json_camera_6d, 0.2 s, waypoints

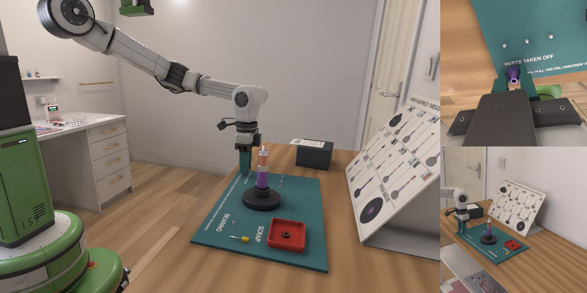R 83 68 826, 1 96 29, -32 28 -90, 25. Base. Camera 340, 0 -96 -29
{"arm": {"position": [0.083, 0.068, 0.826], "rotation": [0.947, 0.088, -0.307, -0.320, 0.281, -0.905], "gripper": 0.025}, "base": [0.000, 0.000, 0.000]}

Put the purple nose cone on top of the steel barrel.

{"arm": {"position": [0.082, -0.012, 0.781], "rotation": [0.980, -0.068, 0.188, 0.200, 0.288, -0.936], "gripper": 0.000}, "base": [0.000, -0.001, 0.000]}
